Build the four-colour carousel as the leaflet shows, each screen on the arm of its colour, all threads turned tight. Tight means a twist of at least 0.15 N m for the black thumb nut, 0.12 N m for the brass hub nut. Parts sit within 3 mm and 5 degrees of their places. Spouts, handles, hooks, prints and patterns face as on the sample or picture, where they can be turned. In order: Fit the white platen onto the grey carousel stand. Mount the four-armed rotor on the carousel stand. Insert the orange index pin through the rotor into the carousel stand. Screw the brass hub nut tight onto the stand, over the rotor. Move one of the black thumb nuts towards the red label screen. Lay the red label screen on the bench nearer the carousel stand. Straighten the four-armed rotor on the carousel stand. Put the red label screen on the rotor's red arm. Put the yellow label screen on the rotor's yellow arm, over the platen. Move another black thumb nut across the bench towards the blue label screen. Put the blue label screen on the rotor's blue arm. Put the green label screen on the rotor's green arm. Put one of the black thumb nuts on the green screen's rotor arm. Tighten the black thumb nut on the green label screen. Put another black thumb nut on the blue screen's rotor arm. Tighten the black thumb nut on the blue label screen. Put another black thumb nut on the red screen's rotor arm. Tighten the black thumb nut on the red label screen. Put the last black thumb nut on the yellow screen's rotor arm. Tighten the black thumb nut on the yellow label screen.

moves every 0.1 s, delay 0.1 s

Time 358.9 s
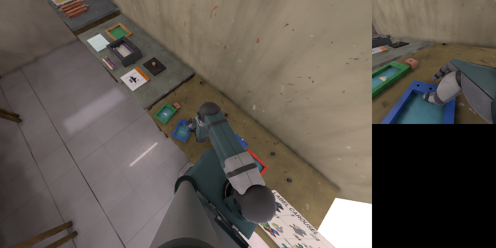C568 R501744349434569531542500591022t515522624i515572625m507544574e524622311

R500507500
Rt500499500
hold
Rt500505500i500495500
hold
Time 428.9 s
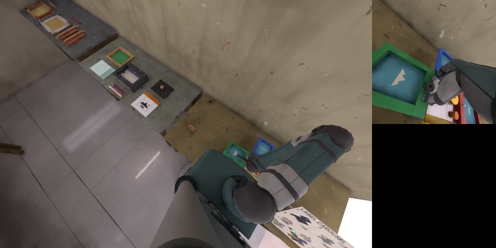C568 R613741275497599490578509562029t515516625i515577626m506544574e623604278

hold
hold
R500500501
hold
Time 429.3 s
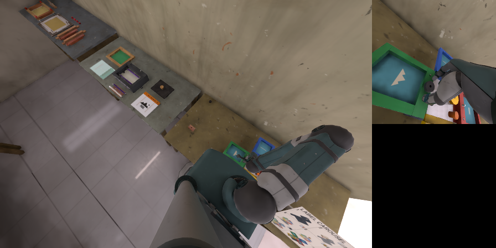C568 R613741275497599490578509562029t515516625i515577626m506544574e622604278

hold
R489500502500497500500
R482500502500495500500
R495500490500502500500
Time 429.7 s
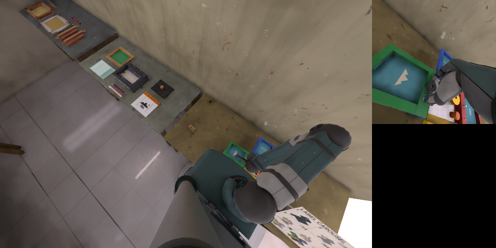C568 R609741276497599490576509565029t515516625i515577626m506544574e621605281

R513500479500510500500
R515500491500506500500
R505500511500497500500
R489500517500492500500
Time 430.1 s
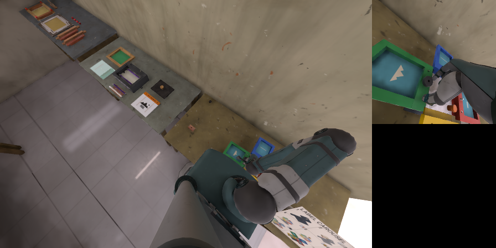C568 R612741273496599491580508560029t515516625i515578626m506544574e624605276

R482500510499493500500
R496500490500502500500
R514500477501510500500
R515500491500506500500
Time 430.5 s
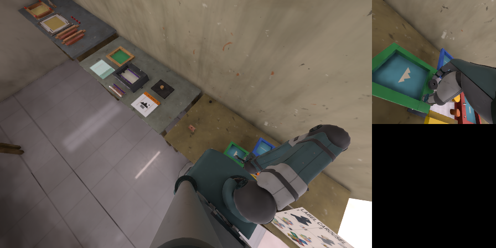C568 R611741273497599490578509561030t515516625i515579626m506544574e622605279

R504500512500497500500
R489500518500492500500
R482500510500494500500
R497500490500502500500
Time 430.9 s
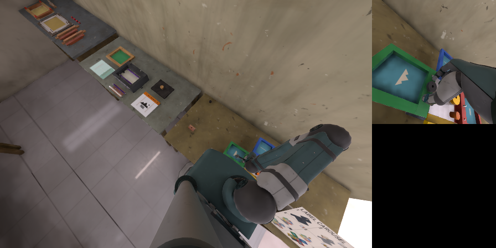C568 R609741275497599490576509565029t515516625i515577626m506544574e621605280

R514500477500510500500
R514500491500505500500
R504500512500497500500
R489500518500493500500
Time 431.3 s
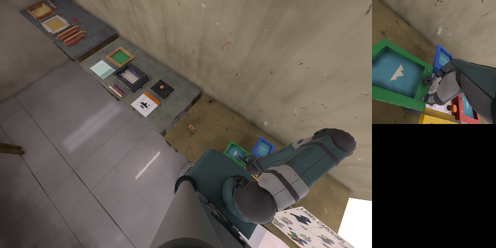C568 R612741274497599490579509561029t515516625i515577626m506544574e623605278

R482500509500494500500
R497500490500502500500
R514500478500509500500
R514500492500505500500
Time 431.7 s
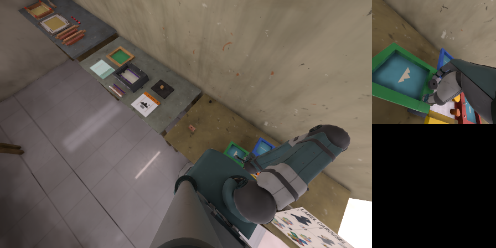C568 R611741273497599490579509561030t515516625i515579626m506544574e622606279

R504500512500497500500
R489500517500493500500
R482500509500494500500
R497500490500502500500
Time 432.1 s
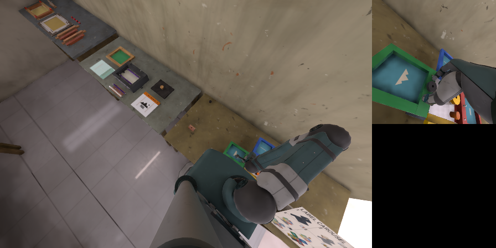C568 R610741275497599490576509564029t515516625i515577626m506544574e622605279

R514500478500510500500
R514500492500505500500
R504500512500497500500
R489500517500493500500
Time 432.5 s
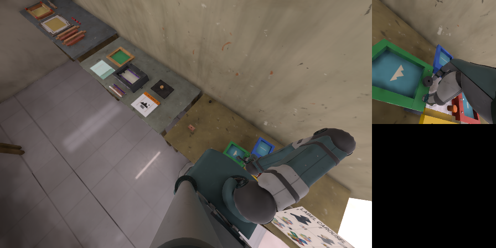C568 R612741273497599490580508560029t515516625i515578626m506544574e624605276

R482500509500494500500
R497500490500502500500
R514500478500509500500
R514500492500505500500
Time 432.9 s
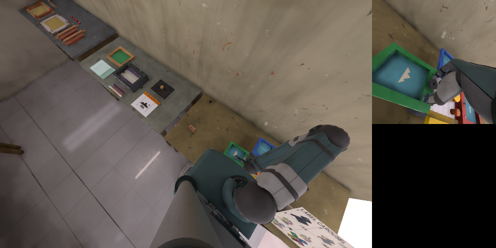C568 R611741273497599490579508561030t515516625i515579626m506544574e622606279

R504500512500497500500
R489500517500493500500
R482500509500494500500
R497500490500502500500
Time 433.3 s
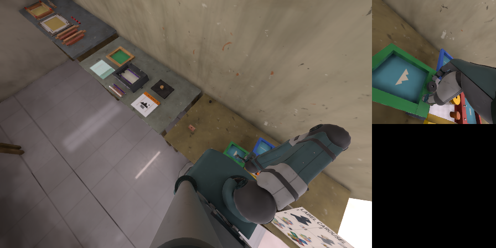C568 R610741275497599490576509564029t515516625i515577626m506544574e622605279

R514500478500510500500
R514500492500505500500
R504500512500497500500
R489500517500493500500
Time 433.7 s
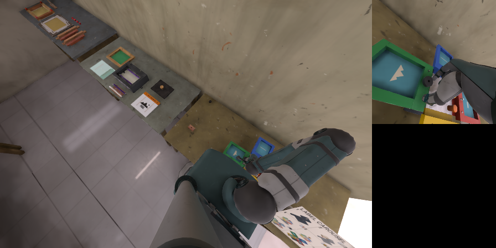C568 R612741273497599490580508560029t515516625i515577626m506544574e624605276

R482500509500494500500
R497500490500502500500
R514500478500509500500
R514500492500505500500
